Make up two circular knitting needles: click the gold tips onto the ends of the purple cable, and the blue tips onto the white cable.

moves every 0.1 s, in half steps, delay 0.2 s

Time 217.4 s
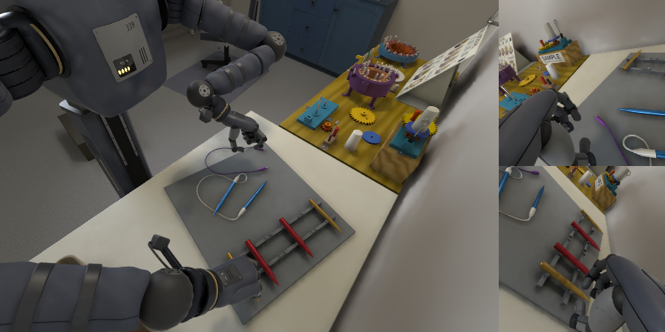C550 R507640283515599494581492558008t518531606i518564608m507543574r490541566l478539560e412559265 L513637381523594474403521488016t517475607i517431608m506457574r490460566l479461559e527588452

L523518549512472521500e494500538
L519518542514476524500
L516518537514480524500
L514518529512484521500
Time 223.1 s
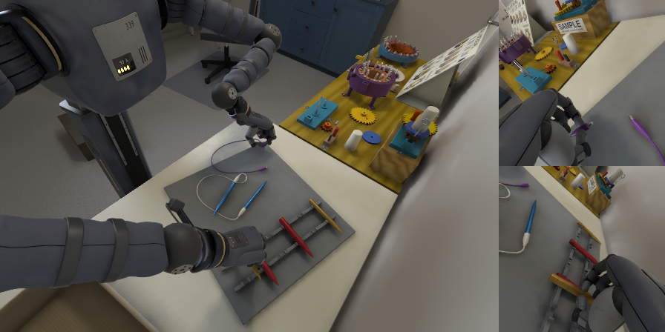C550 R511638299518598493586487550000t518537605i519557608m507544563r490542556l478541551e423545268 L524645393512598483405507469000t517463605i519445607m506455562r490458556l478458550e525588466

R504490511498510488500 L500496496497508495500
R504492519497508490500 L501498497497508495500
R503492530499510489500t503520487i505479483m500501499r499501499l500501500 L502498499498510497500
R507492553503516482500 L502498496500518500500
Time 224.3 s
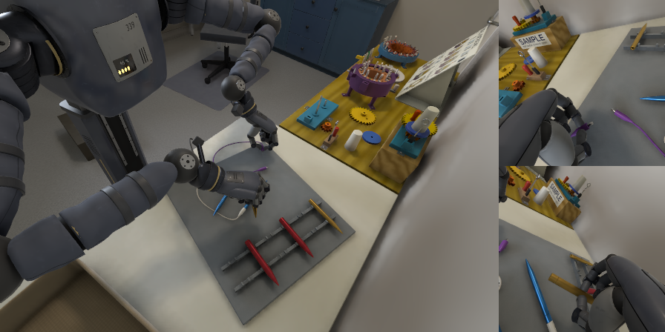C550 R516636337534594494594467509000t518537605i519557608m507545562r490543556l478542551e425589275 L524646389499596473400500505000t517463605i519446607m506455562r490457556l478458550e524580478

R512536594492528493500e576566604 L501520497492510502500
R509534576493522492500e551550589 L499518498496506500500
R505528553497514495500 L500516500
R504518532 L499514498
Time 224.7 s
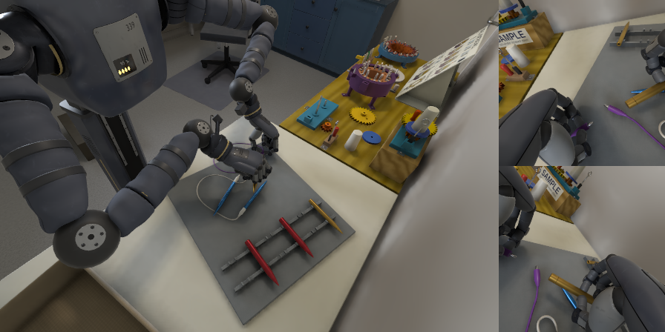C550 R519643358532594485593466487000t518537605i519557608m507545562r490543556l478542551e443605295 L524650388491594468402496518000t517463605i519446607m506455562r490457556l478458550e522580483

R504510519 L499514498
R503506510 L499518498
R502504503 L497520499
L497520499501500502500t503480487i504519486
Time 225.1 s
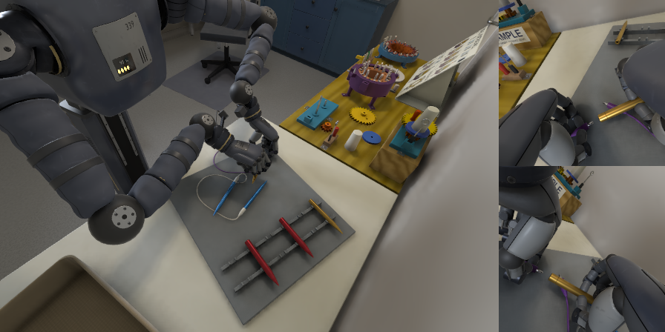C550 R520647366533592482591464482000t518537605i519557608m507545562r490543556l478542551e447611305 L525652388491594467402497519000t518463604i519446607m506455562r490457556l478458550e521580483

hold
hold
hold
hold
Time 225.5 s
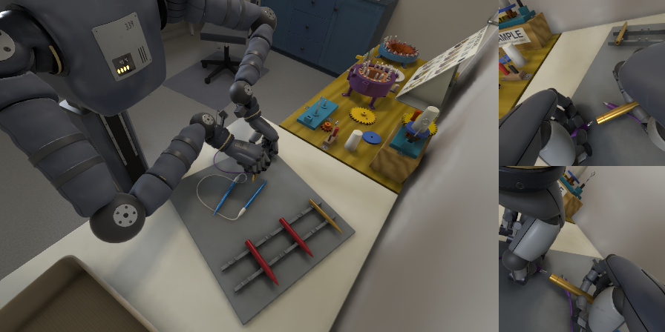C550 R520647367533592482591464482000t518537605i519557608m507545562r490543556l478542551e448611306 L525652388492594467402498519000t518463604i519446606m506455562r490457556l478458550e521581483

R505502497
hold
hold
hold
R504500502
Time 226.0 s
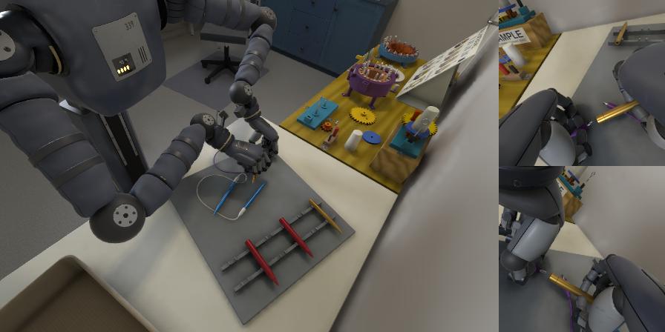C550 R520647367533593482591464482000t518537605i519557608m507545562r490543556l478542551e448611306 L525652388492594467402498519000t518463604i519446606m506455562r490457556l478458550e521581483

R505500509
R505502509
R506502506
R505502504
R505502504
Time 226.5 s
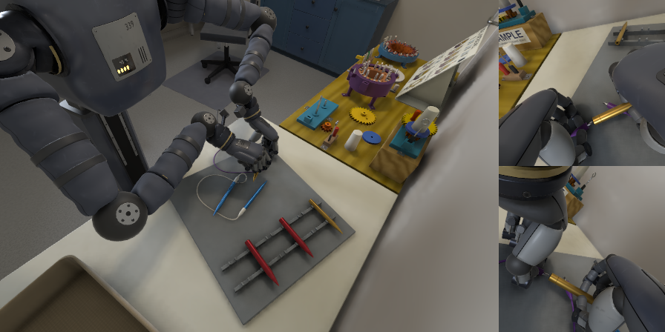C550 R521647368533592482591464482000t518537605i519557608m507545562r490543556l478542551e448611307 L525652388492594467402498519000t518463604i519446606m506455562r490457556l478458550e521581483

hold
R502502503t502520488i505478482
hold
hold
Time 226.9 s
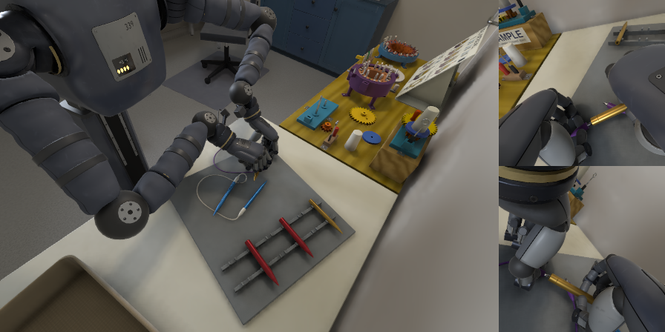C550 R521647369533592482591464482000t518537605i519557608m507545562r490543556l478542551e449611308 L525652388492594467402498519000t518463604i519446606m506455562r490457556l478458550e521581483

R506504510500494500500 L497520499
R506506519499490503500
R507506524499490503500 L497522499
R506506527501490502500
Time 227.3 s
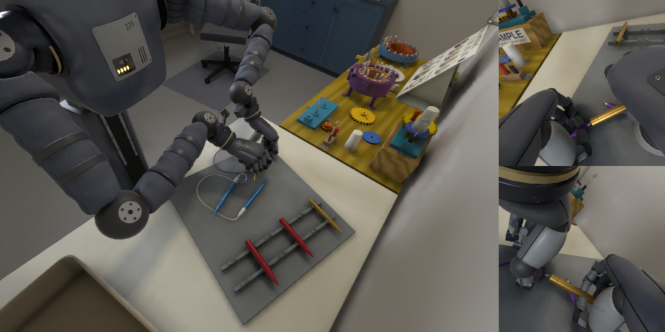C550 R521647369534592482592463483000t517537605i519557608m507545562r490543556l478542551e449611308 L525652388492594467402498519000t518463604i519446606m506455562r490457556l478458550e521581483

R503508530e512500514 L499524498
R502508531
R500508528t507520487i505479484
R500506521 L498524497
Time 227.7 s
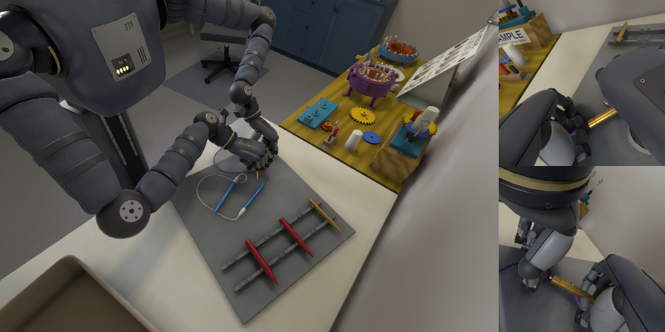C550 R522648372534593483592464487000t513538605i519557608m507545562r490543556l478542551e450611309 L525652388492594467402498519000t516463603i520446605m506455562r490457556l478458550e521581484

hold
R502504520499496503500
hold
hold
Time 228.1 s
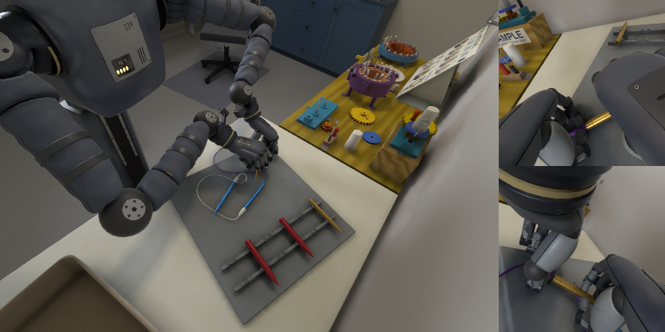C550 R522648373534593483592464487000t514537605i518557608m507545562r490543556l478542551e451611309 L525652388492594467402498519000t516463603i520446605m506455562r490457556l478458550e521581484

R501504511 L498522497
R501502502 L498520497
R502500496 L499512498
R503500494 L497504499
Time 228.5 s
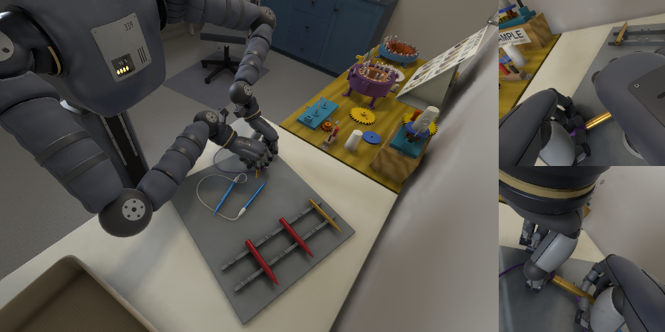C550 R522648372534593484593464488000t514537605i519557608m507545562r490543556l478542551e451611309 L525652388492594467402498519000t516463603i520446605m506455562r490457556l478458550e521581484

R501500495 L497502499
R501500495 L499500498
R500500496
L498500501
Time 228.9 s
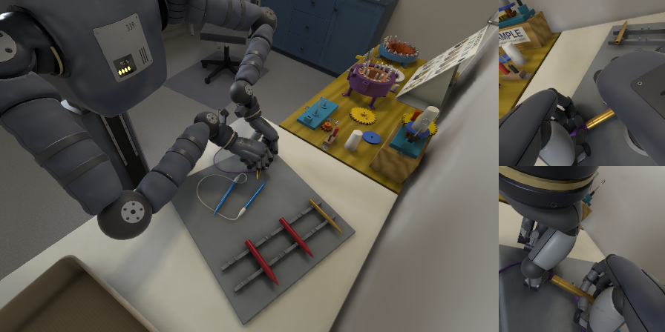C550 R522648372533593484593465489000t515537605i519557608m507545562r490543556l478542551e450611308 L525652388491594467402497519000t517463604i519446606m506455562r490457556l478458550e521581484

hold
hold
Rt503516490i503483489
R500500500t501506497i501494497
Rt500499500i500501500
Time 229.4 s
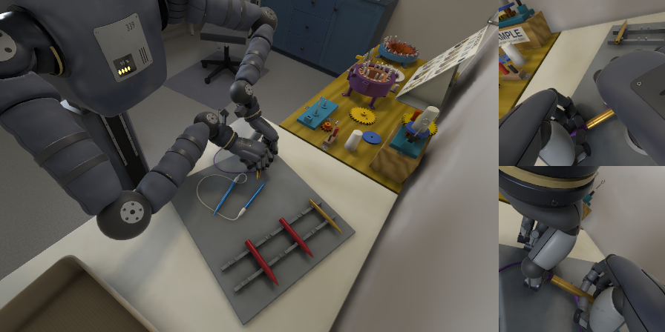C550 R522648371533593484593465489000t516537605i519557608m507545562r490543556l478542551e450610307 L524652388490594467402496519000t517463604i519446607m506455562r490457556l478458550e521581483

R501500502t500498500i499502500 L500500500
R501498502t500497501i499503499
R498494501t500496501i499503499 L500500500
R492482498500498500500t500496501i500503500
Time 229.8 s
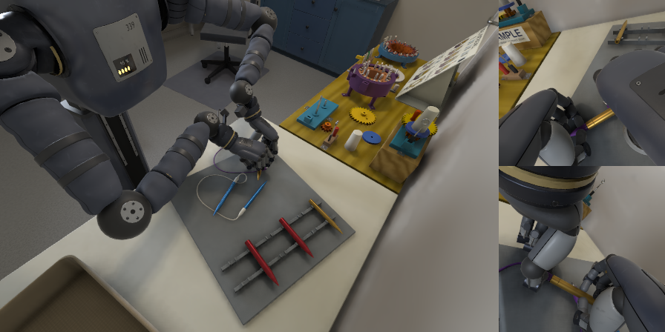C550 R522648371533593483593465489002t515535605i518559608m507545562r490543556l478542551e450610308 L524652388490594468402496519000t517463604i519446607m506455562r490457556l478458550e521581483

R485468490501494502500t501498499i500503500m500499502r500499501l500499501
R484456477504484502500t502500500m500499506r500500503l500500503e490468450
R488450463504474502500t502500500r500498506l500499504e479450427
R503458450504468502500m500500506r500499503l501497504e470442420
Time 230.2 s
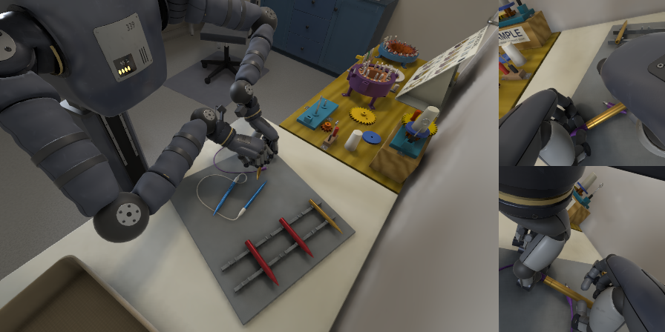C550 R520643370533593485594466492007t516531606i518562607m507545563r490543556l478541552e450609306 L524652388490594467402496519000t517463604i519446607m506455562r490457556l478458550e521581483

R520472442501466502500m500500506r500498506l501498505 L499496498
R541484435497464499500 L502480499500502500500e504484500
R559492430495464499500m499500504r500499504 L507460496502502496500e510474497
R571500427491468501500l501500502 L520440486507506489500i504520485e515468487
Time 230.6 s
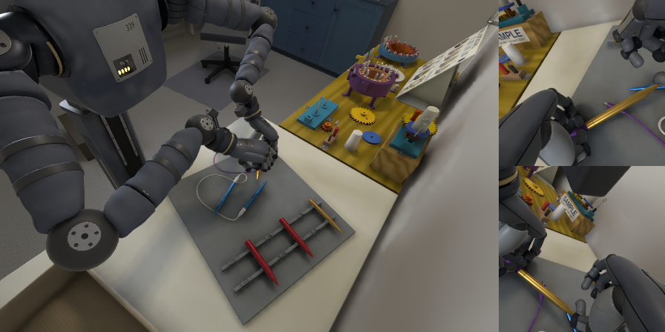C550 R523635360534594494593467514007t517531606i518563607m507544572r490541563l478539557e444598290 L524651388490594468402496519000t517463604i519446607m506455562r490457556l478458550e521581483

R577506426489470501500r500500501 L533430477511510480500e520466475
R581510428490472503500 L548446468516516475500
R580512434491476505500 L557472463516518475500
R565508449493482504500 L548496468513516486500
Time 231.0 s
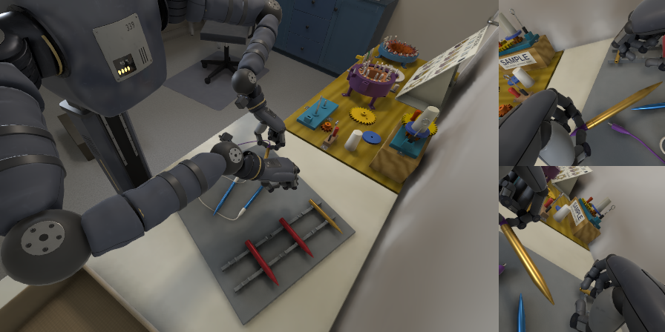C550 R538635344535594496587470538007t517531606i518563607m506544574r490540566l479539560e443584281 L530638385499596474403505524000t517463604i519446607m506455562r490457556l478458550e524574481

R548506463494488506500e543440519 L534514478511512499500
R537508472497490506500e547436526 L526522485509510504500
R534508476497490506500e550424536 L524524486509510504500
R537504472496494505500e539454533 L520524486507508505500
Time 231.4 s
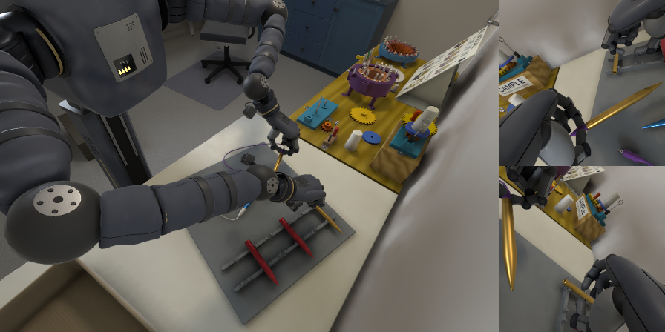C550 R551637334531595495583475550007t517531606i518563607m506544574r490540566l479539560e452570284 L540639379503599483407509536000t517463604i519446607m506455562r490457556l478458550e528571474

R536502475499498505500e517512518 L513524490506506506500
R528506480500496507500e499552505 L508524493505504504500
R521506481500494507500e500554507 L506524494505502504500
R523506480500494507500e503544514 L506524494505502504500
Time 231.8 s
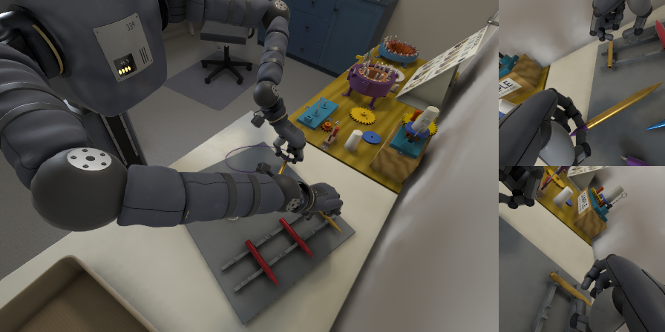C550 R559639328527596495582480554007t517531606i518563607m506544574r490540566l479539560e460562290 L543644377499599489409504542000t517463604i519446607m506455562r490457556l478458550e529571470

R522506485500494504500e510536517 L505524497504502502500
R517506490500494504500 L504526500503502501500
R510502494 L502522499
L500512500
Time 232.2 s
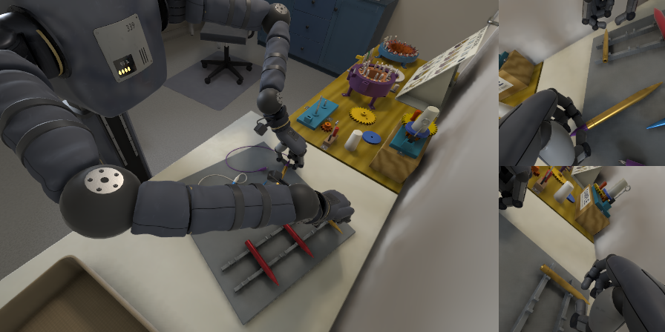C550 R563640325523597496580483558007t517531606i518563607m506544574r490540566l479539560e461572292 L545649376496600492410500543000t517463604i519446607m506455562r490457556l478458550e529573467

R500500500 L500504500t502488494i502512492
Lt500499499i500502499
Lt500501500i500499500
Lt500503500i499498500
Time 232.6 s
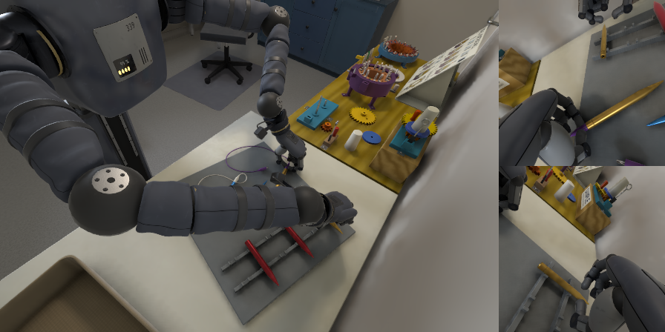C550 R564640324522597496580484558007t517531606i518563607m506544574r490540566l479539560e462574294 L545652376496600492410500543000t517463605i520446607m506455562r490457556l478458550e529574466

Lt501504500i500497500
Lt500507502i499492500m500501502r500501502l500501501
Lt500513502i498486500m500501507r500503503l500501503
Lt500508502i498487500m500502507r500502506l501502506
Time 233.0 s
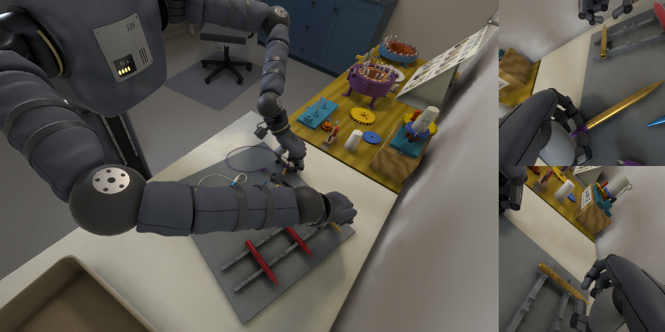C550 R564640324522597496580484558007t517531606i518563607m506544574r490540566l479539560e462574294 L545652376496600492410500543003t517467605i519443607m506455562r490457556l478458550e529574466

Lt500505501i498491500m500501507r500501505l500501504
Li500498500m500500505
Lt501501500i500501500m500500504r500500502l500500502
Li500500501r500500504l501501504
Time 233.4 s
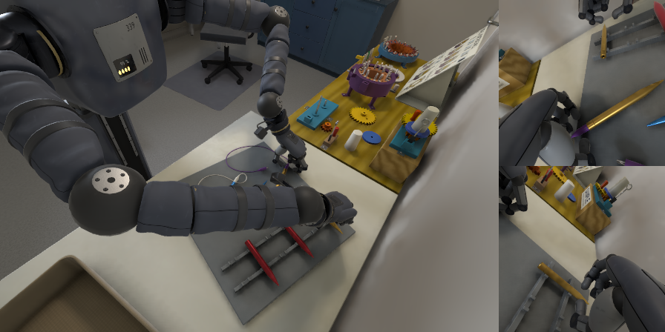C550 R564640324522597496580484558007t517531606i518563607m506544574r490540566l479539560e462574294 L545652376496600492410500543018t516475606i517428607m506457571r490459562l478460556e529574466

L500498500t501497499i500503499r500500502l501501503
L499492498500502500500t501493498i501505498m500500497r500500498l501500499
L499488498t500493498i501506498r500500497
L500492500t500503501i500499501m500500501r500500502l500500501
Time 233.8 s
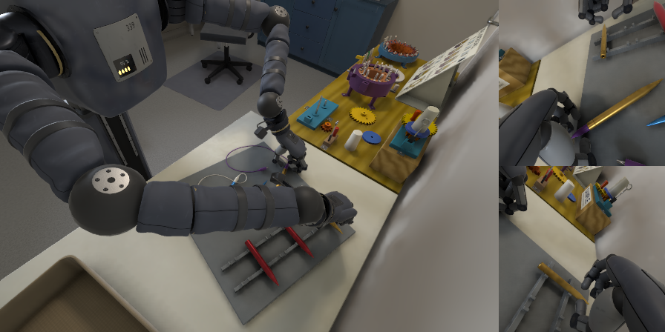C550 R564640324522597496580484558007t517531606i518563607m506544574r490540566l479539560e462574294 L545652376496600492410500543016t517475606i517430607m506457574r490459565l479461559e529574466

Lt499505502r500500502l500500502
Lr500500502
Lr500500501l500500501
Lt500501500
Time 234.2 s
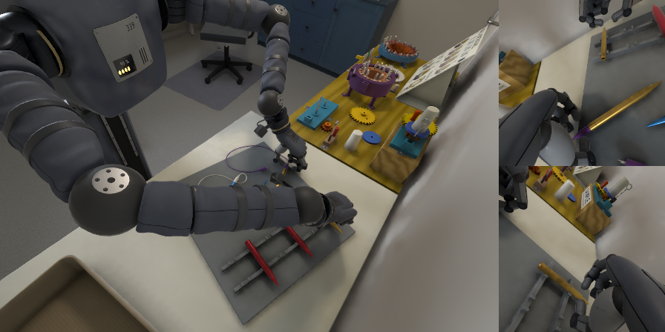C550 R564640324522597496580484558007t517531606i518563607m506544574r490540566l479539560e462574294 L545650376496600492410500544016t517474606i517431607m506457574r490460565l479461559e529574466

hold
R497498502
hold
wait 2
L498486501499504498500e502484503
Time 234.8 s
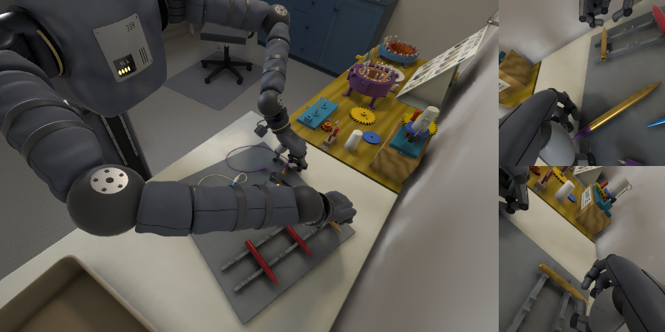C550 R564640324522597496580484558007t517531606i518563607m506544574r490540566l479539560e461574293 L545650376496600492410500544017t517476606i517431607m506457574r490460566l479461559e529574466

L497472499498508497500
L496466498496516493500
L494468497496524489500
L494470497495528482500
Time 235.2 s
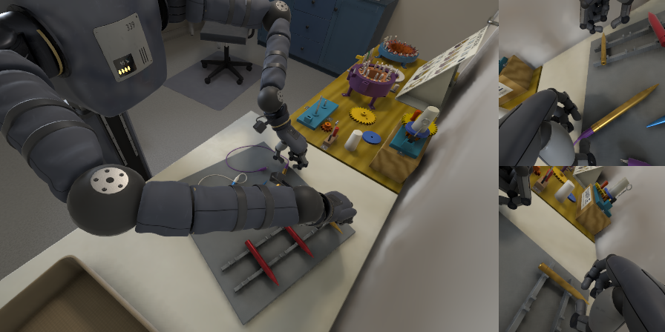C550 R564640324522597496580484558007t517531606i518563607m506544574r490540566l479539560e461573294 L544647376498600491412502548017t517476606i517431607m506457574r490460566l479461559e530571467

L494476497494530481500
L494482497494530481500
L494484497495530480500
L491486496496532481500
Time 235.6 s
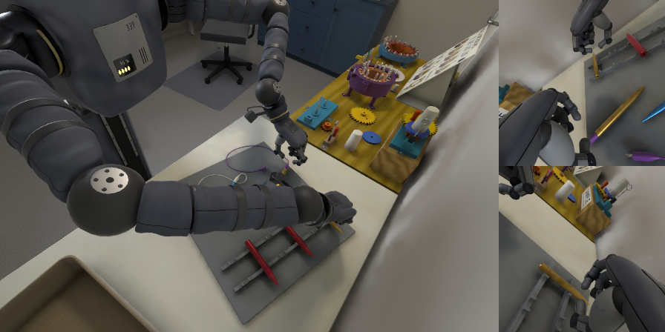C550 R564640324522597496580484558007t517531606i518563607m506544574r490540566l479539560e461574294 L543641375508599487425515565017t517476606i517431607m506457574r490460566l479461559e528569472

L491488496497534483500e496488516
L493490495499534482500e498482513
L493490495500532484500e498486508
L493492495503532485500
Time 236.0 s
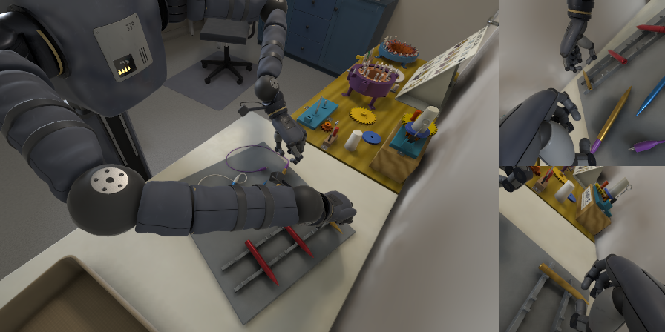C550 R564640324522597496580484558007t517531606i518563607m506544574r490540566l479539560e461574294 L542638374518597481446526580017t517476606i517431607m506457574r490460566l479461559e527568477

L493494495503534485500
L494494497504534486500
L494494497504534486500
L491494496506534487500
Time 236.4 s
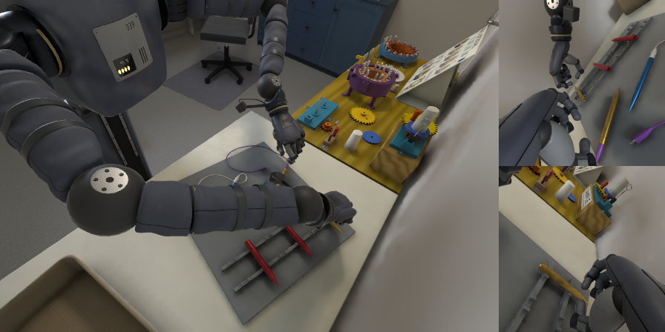C550 R564640324522597496580484558007t517531606i518563607m506544574r490540566l479539560e461573294 L541636372525594478471529591017t517476606i517431607m506457574r490460566l479461559e527564478

L490496494506534487500
L492496493506534487500
L491498496507532489500
L491498496508532491500
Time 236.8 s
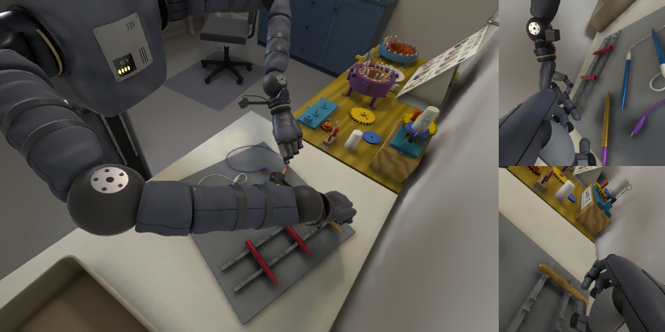C550 R564640324522597496580484558007t517531606i518563607m506544574r490540566l479539560e461573294 L539635371528593475498526596017t517476606i517431607m506457574r490460566l479461559e528558477

L492500493508534491500
L492500493510534490500
L491500496510534490500
L491500496510534490500
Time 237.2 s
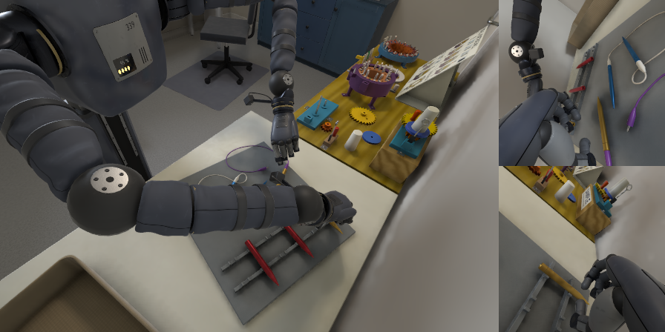C550 R564640324522597496580484558007t517531606i518563607m506544574r490540566l479539560e461573294 L537635370529592473524520595017t517476606i517431607m506457574r490460566l479461559e529549471

L493502495511534491500
L493502495511534491500
L493502495511534491500
L490502494509534492500e497476458
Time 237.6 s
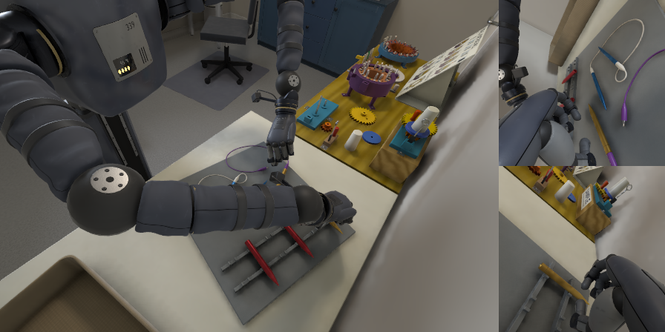C550 R564640324522597496580484558007t517531606i518563607m506544574r490540566l479539560e461573294 L536635369529592473549510587017t517476606i517431607m506457574r490460566l479461559e530539461

L490502494510532494500e498486464
L491504496512532493500e498490464
L491504496512534493500e498492464
L491506496513534495500e497494463
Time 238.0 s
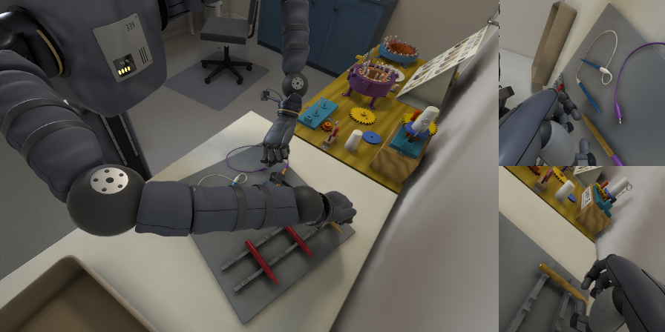C550 R564640324522597496580484558007t517531606i518563607m506544574r490540566l479539560e461573294 L534635368528592473569500572017t517476606i517431607m506457574r490460566l479461559e530534451

L491504496513534495500e498498460
L491506496513534495500e498500464
L491506496511534496500e500506468
L491506496511534496500e501512469
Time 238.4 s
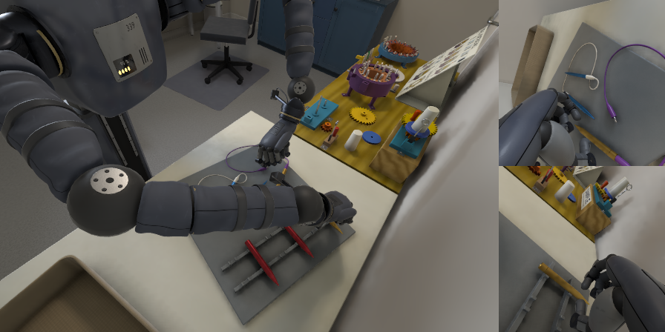C550 R564640324522597496580484558007t517531606i518563607m506544574r490540566l479539560e461574294 L532637367525594475585491551017t517476606i517431607m506457574r490460566l479461559e529532443

L493506495513534495500e500514468
L491508496514534497500e501520469
L490508494513534499500e500520472
L493508495513534499500e500522472
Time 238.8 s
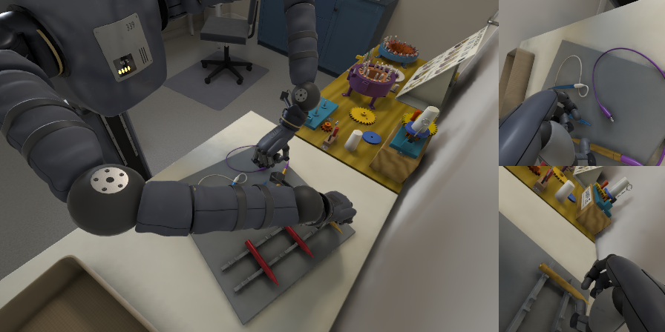C550 R564640324522597496580484558007t517531606i518563607m506544574r490540566l479539560e461574294 L530638366522595478595484526017t517476606i517431607m506457574r490460566l479461559e529534437

L491508496513534499500e501528469
L491510496513534499500e499528470
L491510496515534498500e497528467
L491510496515534498500e497532467
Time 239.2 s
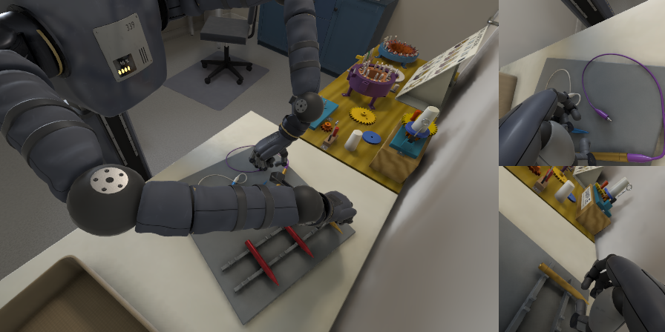C550 R564640324522597496580484558007t517531606i518563607m506544574r490540566l479539560e461573294 L528640366517597483598482499017t517476606i517431607m506457574r490460566l479461559e529540431

L491510496513532499500e497532470
L494508497510526501500e498532476
L495506499507520500500e498524485
L497504499504512500500
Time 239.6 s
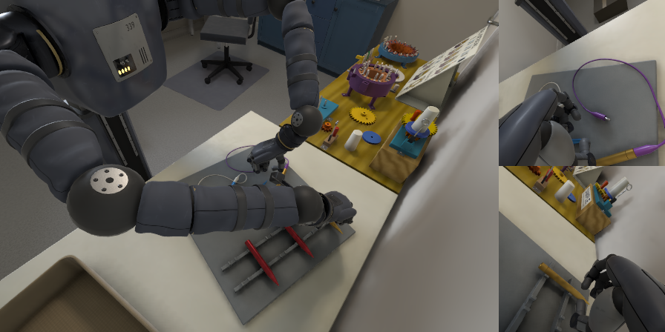C550 R564640324522597496580484558007t517531606i518563607m506544574r490540566l479539560e461573294 L526643365514598489595483474017t517476606i517431607m506457574r490460566l479461559e529546424

hold
hold
hold
R503502510501500509500 L499504510506498503500e503516505
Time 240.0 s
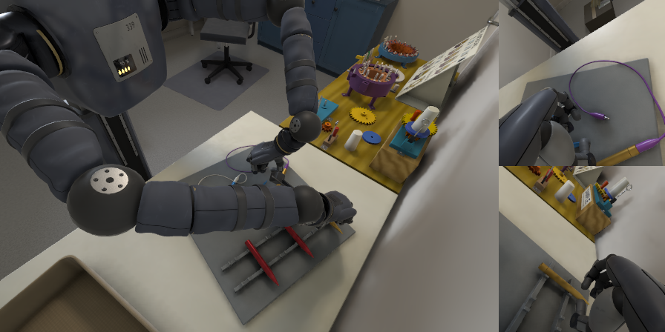C550 R564640324522597496580484558007t517531606i518563607m506544574r490540566l479539560e461573294 L525643365513599490593484466017t517476606i517431607m506457574r490460566l479461559e528549422

R505508518503500517500 L498508517512498509500e503528501
R512514525503500521500 L498516524516498512500e502536499
R512524525502500524500 L497524527519498512500
R508528523502500520500 L499528522515498510500
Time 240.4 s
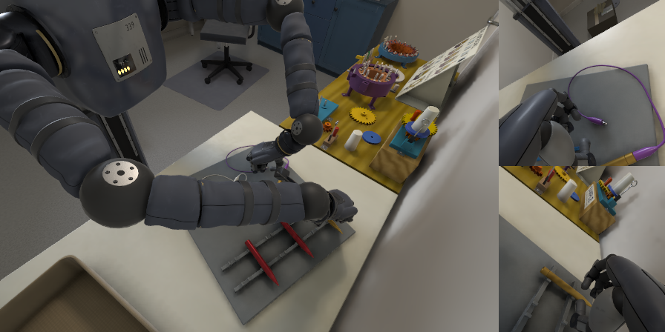C550 R564641327515599497581490558007t517531606i518563607m506544574r490540566l479539560e464574297 L525644368509600496594490466017t517476606i517431607m506457574r490460566l479461559e529552422

R503528514501500513500 L498528513510500506500e499552503
R501524506500500507500 L497524506e501550511
R502516503 L500518504503500501500e500534507
R501510502 L500508500e498510501
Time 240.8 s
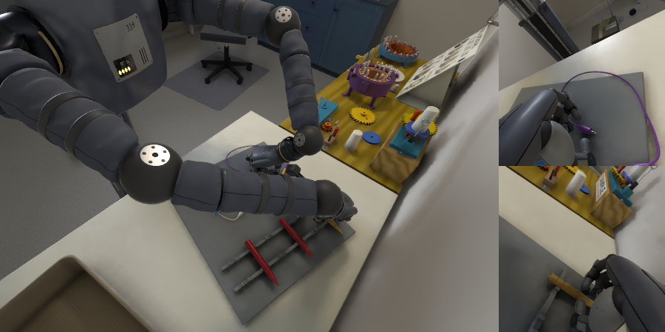C550 R566647331501600498581500558007t517531606i518563607m506544574r490540566l479539560e471577308 L524650372503600506594500466017t517476606i517431607m506457574r490460566l479461559e529562421

Le499502503
R499500498
Rt500504501i500496501 Lt500496500i500504500
Lt500495500
